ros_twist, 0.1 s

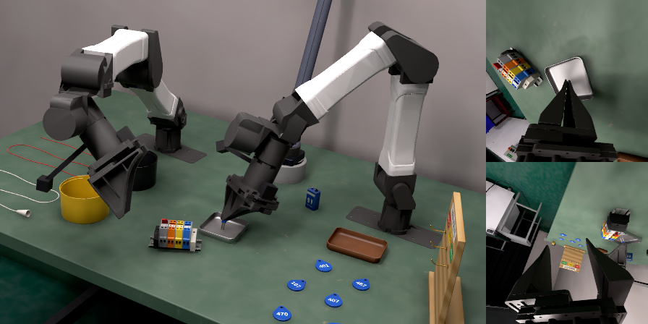R 530 -51 125, -8 70 -71, -78 -48 -39, 65. L 294 21 32, 35 -20 -91, -79 46 -41, 3. Camera 1333 637 740, -78 -44 -44, -52 85 8

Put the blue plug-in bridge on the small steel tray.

right_twist: {linear: {x: 0.000, y: 0.000, z: 0.000}, angular: {x: 0.00, y: 0.00, z: 0.00}}
right_gripper: {position: 0.065}
left_twist: {linear: {x: 0.006, y: -0.001, z: -0.003}, angular: {x: 0.00, y: 0.00, z: 0.00}}
left_gripper: {position: 0.000}
